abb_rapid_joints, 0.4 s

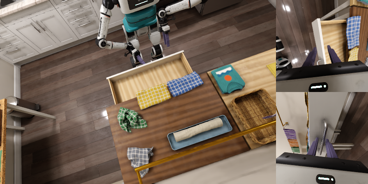R joints 40 38 -120 99 -65 -76 41, 416 -111 714, 93 33 -18, -18 -1 -98, 32. L joints 93 37 -110 140 48 -85 18, 388 126 871, 50 0 -87, 87 0 50, 48. Torso joints 341. Base. Camera 1160 -231 1976, -37 -2 -93, 30 94 -14
T_ROB_R: MoveAbsJ [39.7,37.9,-120.4,99.0,-64.7,-75.7,40.5], vmax, fine, tool0;
T_ROB_R: g_MoveTo 32.1;
T_ROB_L: MoveAbsJ [92.6,37.1,-110.2,139.6,47.8,-84.9,18.5], vmax, fine, tool0;
T_ROB_L: g_MoveTo 48.4;
Set_torso [340.8];
Set_base [0.0,0.0,0.0];

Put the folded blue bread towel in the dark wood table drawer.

T_ROB_R: MoveAbsJ [39.9,38.3,-120.3,100.2,-63.8,-75.3,39.6], vmax, fine, tool0;
T_ROB_R: g_MoveTo 41.7;
Set_base [0.1,0.0,0.0];
